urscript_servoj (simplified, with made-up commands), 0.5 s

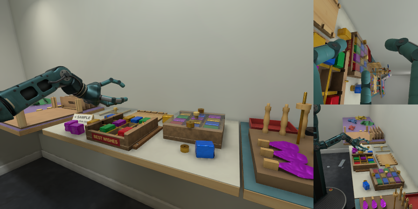R joints -53 -11 122 -11 -58 69, 425 258 170, 97 14 -17, 22 -66 72, 73, tips 0 -45 152, 39 22 152, -39 22 152. Torso joints 708. Base. Camera 356 -403 261, 33 92 -21, 94 -34 -4
servoj([-0.9198, -0.1974, 2.1307, -0.1882, -1.0176, 1.2067])
rq_move(129)
set_thumb([0.000, -0.045, 0.152])
set_index([0.039, 0.022, 0.152])
set_middle([-0.039, 0.022, 0.152])
set_torso([0.708])
set_base([0.000, 0.000, 0.0000])

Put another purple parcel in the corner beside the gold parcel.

servoj([-0.9121, -0.3557, 2.1228, -0.1402, -0.8289, 0.4177])
set_index([0.038, 0.022, 0.152])
set_middle([-0.039, 0.023, 0.152])
set_base([0.000, 0.000, -0.0002])
